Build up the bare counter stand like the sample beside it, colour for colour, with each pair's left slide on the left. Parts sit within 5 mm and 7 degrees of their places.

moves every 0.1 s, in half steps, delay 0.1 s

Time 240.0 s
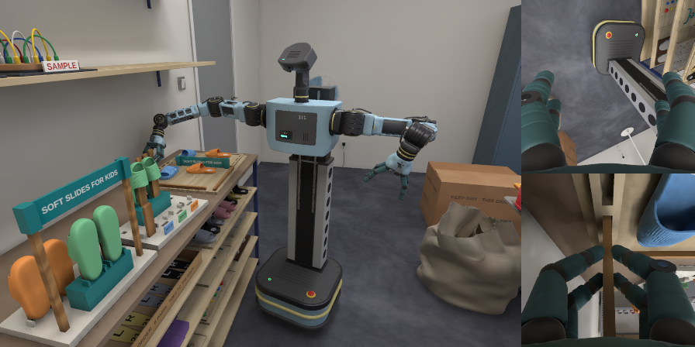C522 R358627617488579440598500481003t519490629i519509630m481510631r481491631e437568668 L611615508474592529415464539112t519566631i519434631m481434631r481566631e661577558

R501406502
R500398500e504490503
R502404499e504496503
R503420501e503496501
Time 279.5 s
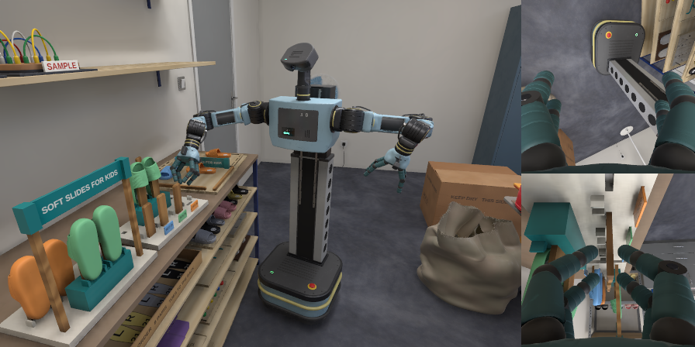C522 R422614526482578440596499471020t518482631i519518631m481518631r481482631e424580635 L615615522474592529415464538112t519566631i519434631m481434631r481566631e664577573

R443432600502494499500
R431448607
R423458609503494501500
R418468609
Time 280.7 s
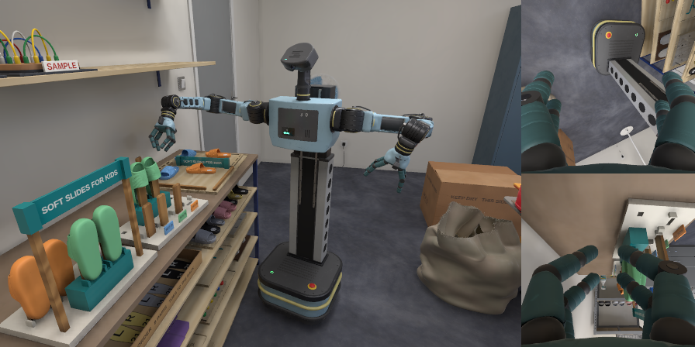C522 R382597579487578439598500479020t518482631i519518631m481518631r481482631e434566674 L615615522474592529415464538112t519566631i519434631m481434631r481566631e664577573

R408524598
R407534592
R408546587
R417566569501500502500
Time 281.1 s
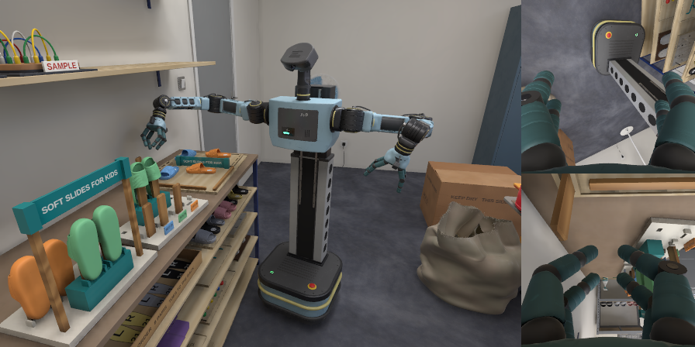C522 R369600593488578439598500480020t518482631i519518631m481518631r481482631e434566674 L615615522474592529415464538112t519566631i519434631m481434631r481566631e664577573

R428584547
R449586515
R469574490
R488548482
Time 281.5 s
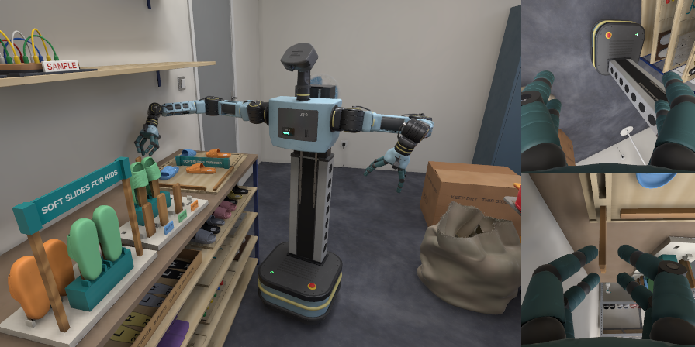C522 R356612602488578439598500481020t518482631i519518631m481518631r481482631e431569669 L615615523474592529415464538112t519566631i519434631m481434631r481566631e664577573

R498524488
hold
hold
hold
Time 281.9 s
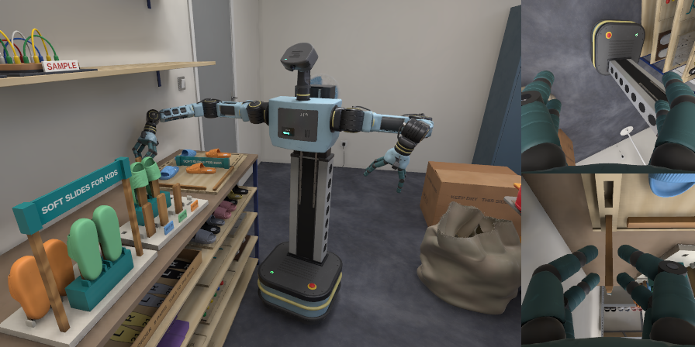C522 R354619600488579439598500481020t518482631i519518631m481518631r481482631e430570666 L615615522474592529415464538112t519566631i519434631m481434631r481566631e664577573

hold
hold
hold
R504498498
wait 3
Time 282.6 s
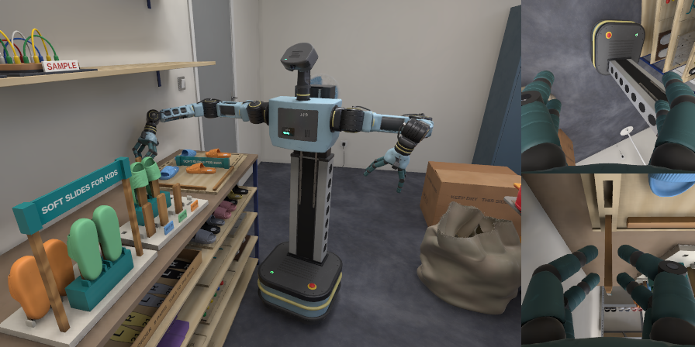C522 R354619599487579439598501480020t518482631i519518631m481518631r481482631e430570666 L615615522474592529415464538112t519566631i519434631m481434631r481566631e664577573

hold
R499516489500498500500
R496532477501498497500
R495546466
R496548463
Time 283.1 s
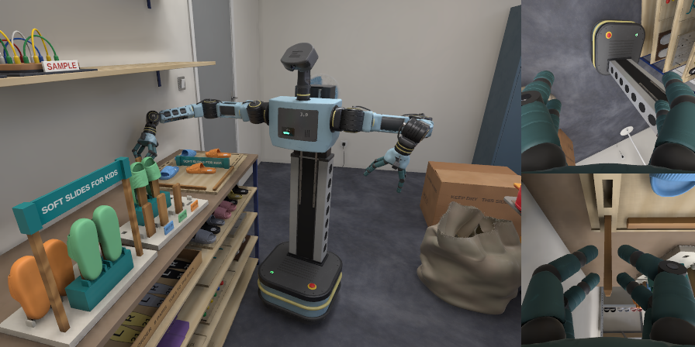C522 R354622597489579439598500481020t518482631i519518631m481518631r481482631e428572663 L615615523474592529415464538112t519566631i519434631m481434631r481566631e664577573

R496542468
R497532474
R499520485
hold
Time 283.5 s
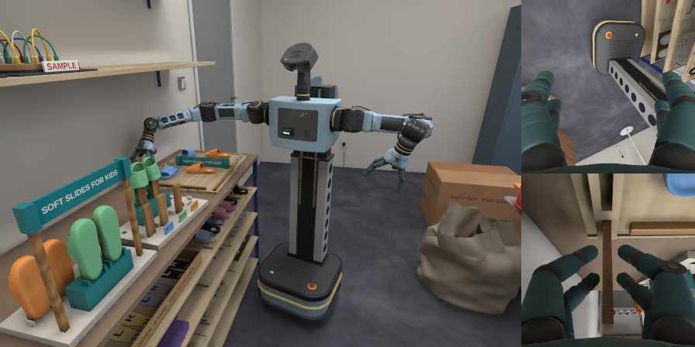C522 R353629592489579440598499481020t518482631i519518631m481518631r481482631e427574658 L615615522474592529415464538112t519566631i519434631m481434631r481566631e664577573

hold
Rt500505500i500496500m500495500r500505500
hold
Rt500505500m500495500
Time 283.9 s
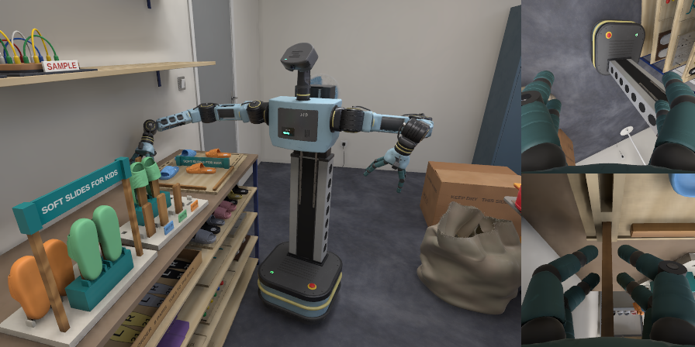C522 R353630591489579440598499481019t518483631i519518631m481517631r481483631e427575658 L615615522474592529415464538112t519566631i519434631m481434631r481566631e664577573

Rt500505500i500496501m500495500r500505500
Rt500505500i500496501m500495500r500505500
Rt500505500i500496500m500495500
Rt501500500m500500499r500499500
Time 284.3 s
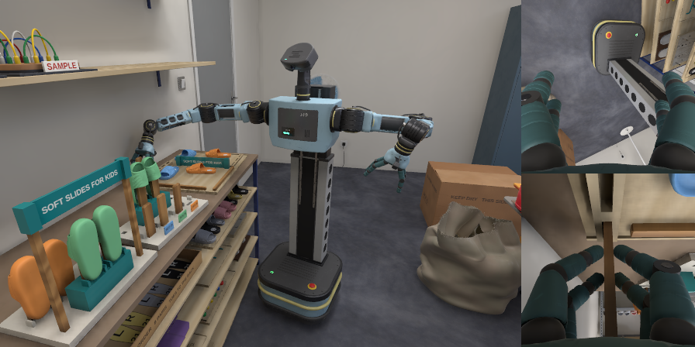C522 R353630591489579440598499481008t518489631i519513631m481512632r481488631e427575658 L615615522474592529415464538112t519566631i519434631m481434631r481566631e664577573

Rt500511495i500483492m500483492r500516492
Rt500521488i500469481m500468480r500531481
Rt500529481i500460470m500460469r500540469
R501494502t500527482r500539470
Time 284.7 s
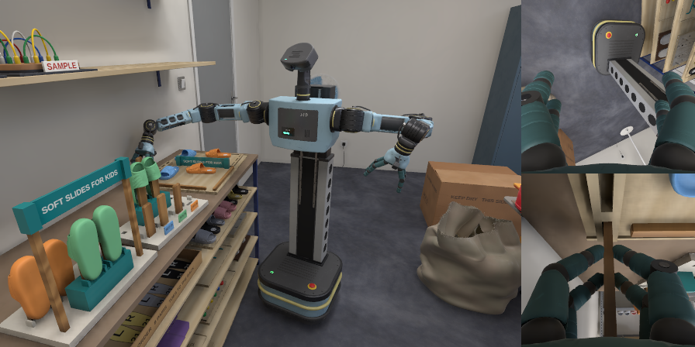C522 R353630591489579440598499481004t518490631i519511631m481510631r481490630e427575658 L615615522474592529415464538112t519566631i519434631m481434631r481566631e664577573

R501478502
R504458500r500538471
R512432493
R528414480500502500500
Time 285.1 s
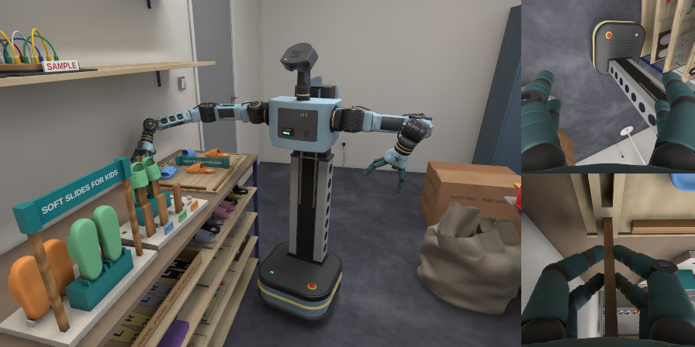C522 R353626591489579440598499481003t519491630i519511631m481510631r481490630e427573659 L615615522474592529415464538112t519566631i519434631m481434631r481566631e664577573

R553418459
R578432439500504500500
R596452422498504501500
R606462414498504501500
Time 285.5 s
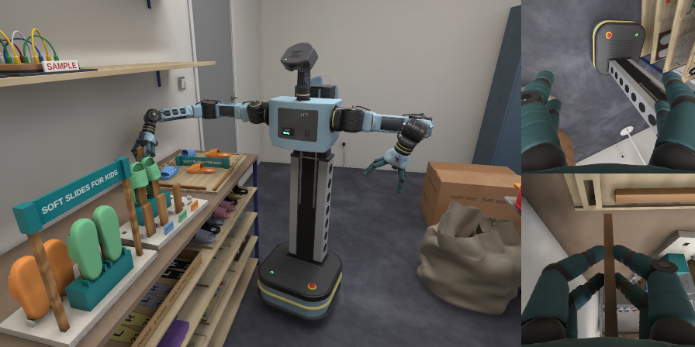C522 R359615586488579440598500480003t519491630i519511631m481510631r481491630e428571663 L615615522474592529415464538112t519566631i519434631m481434631r481566631e664577573

R609474413498504501500
R611480412
R613488411499504498500
R612492409
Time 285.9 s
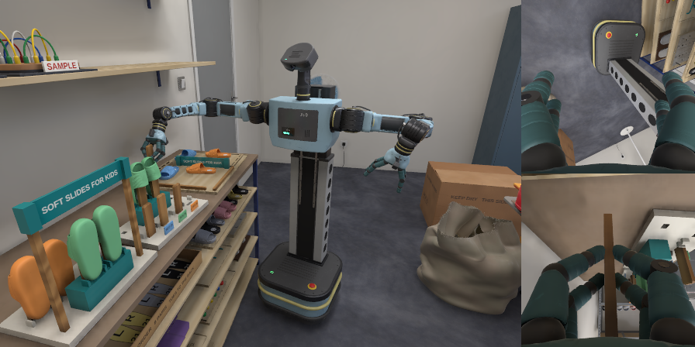C522 R377610571485579441597501477003t519491630i519511631m481510631r481491630e430569666 L615615522474592529415464538112t519566631i519434631m481434631r481566631e664577573

R610496410499504498500
R610500410
R611502412497504499500
R611506412497504499500e480518438
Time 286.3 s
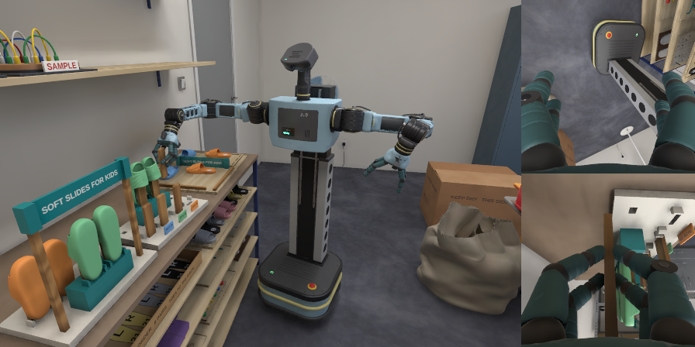C522 R395609556484579441597500475003t519491630i519511631m481510631r481491630e427571661 L615615522474592529415464538112t519566631i519434631m481434631r481566631e664577573

R609514413e481518428
R608522413500504500500e483520420
R598540421500504500500e488526420
R588556431500504500500e493526424
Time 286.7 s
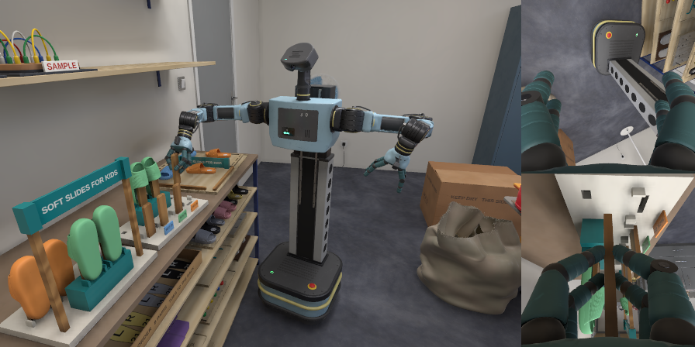C522 R415612539483579441596500472003t519491630i519511631m481510631r481491630e424576646 L615615522474592529415464538112t519566631i519434631m481434631r481566631e664577573

R560568456t500525484i500461470
R531568478498502501500
R511550496
hold
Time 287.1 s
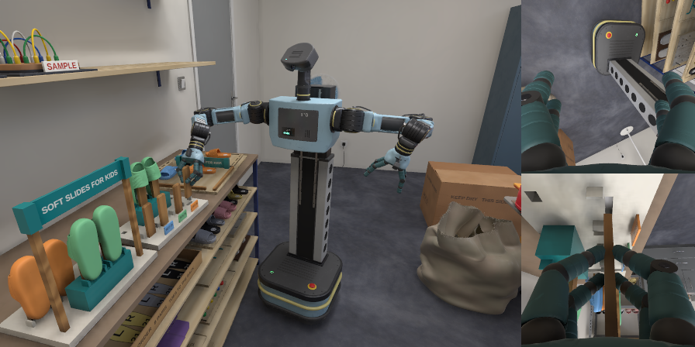C522 R425621532482579442595500470003t519491630i519511630m481510631r481491630e424579640 L615615522474592529415464538112t519566631i519434631m481434631r481566631e664577573

hold
hold
hold
hold
R499500503
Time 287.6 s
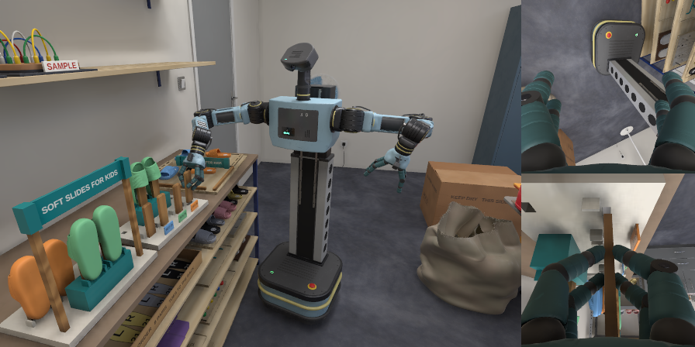C522 R425625532481579441595500470003t519491630i519511630m481510631r481491630e424580640 L615615522474592529415464538112t519566631i519434631m481434631r481566631e664577573

R498502501499498498500
R494504501497494495500
R494506501
R494508501498496496500
R496512502
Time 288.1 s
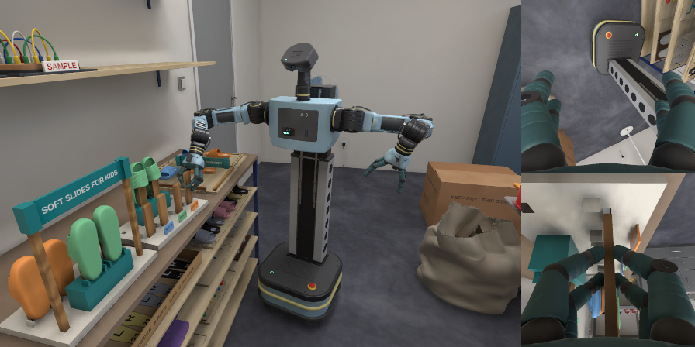C522 R424626531484579440596498472003t519491630i519511630m481510631r481491630e424580640 L615615522474592529415464538112t519566631i519434631m481434631r481566631e664577573

R499514503
R501514502
R501514502
R501514502
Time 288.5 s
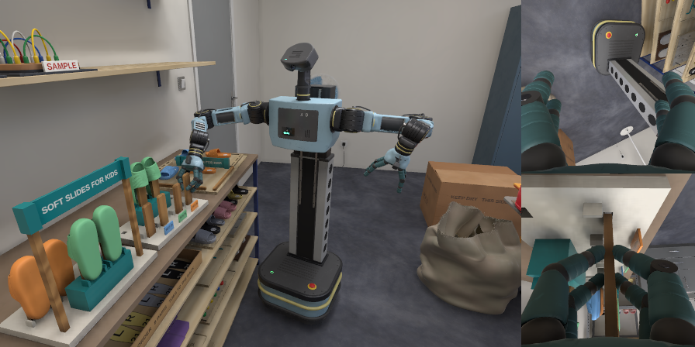C522 R424628531485579440596498473003t519491630i519510630m481510631r481491630e424580640 L615615522474592529415464538112t519566631i519434631m481434631r481566631e664577573

R501518502
R501518502
R499518503
R499518503
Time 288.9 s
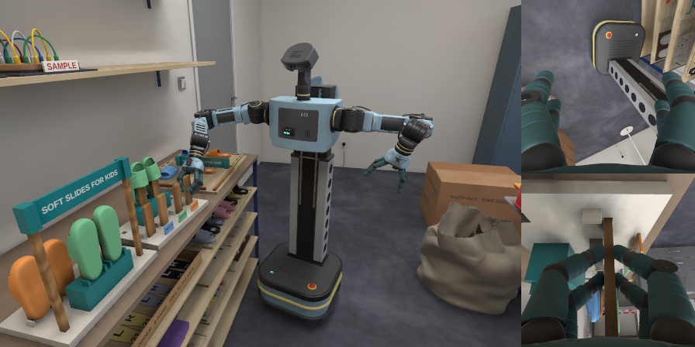C522 R424630531485579440596498473003t519491630i519510630m481510630r481491630e424581640 L615615522474592529415464538112t519566631i519434631m481434631r481566631e664577573

R499518503
hold
hold
hold
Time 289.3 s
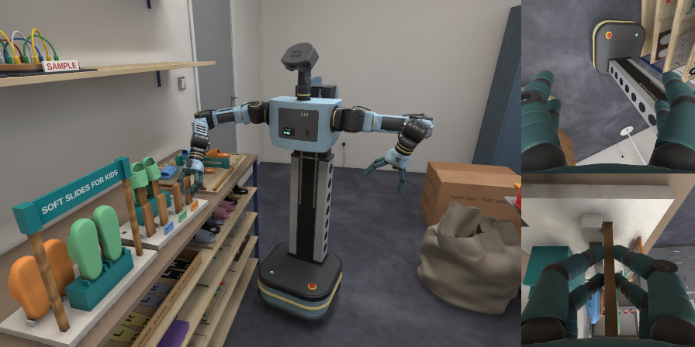C522 R424631531485578439596498473003t518491630i519510630m481510630r481490630e424581640 L615615522474592529415464538112t519566631i519434631m481434631r481566631e664577573

R499506503
R501500502500500500500t500519489i500469479m500468479r500531479
Rt500507497i500488495m500488495r500512495
Rt500499500i500501500m500501500r500499500
Rt500497500i500503500m500503500r500497500
